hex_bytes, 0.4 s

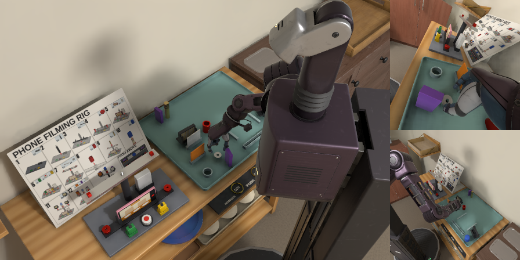R 75 1135 880, 4 98 -20, -98 0 -21, 24, tips 13 14 105, 13 65 106, 5 37 62, -8 33 55, -18 32 50. Base. Camera 1184, -1 76 65, 100 1 0

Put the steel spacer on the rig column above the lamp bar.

7E97FE800800800800B26800800800800800800800800800800800800800800800800800800
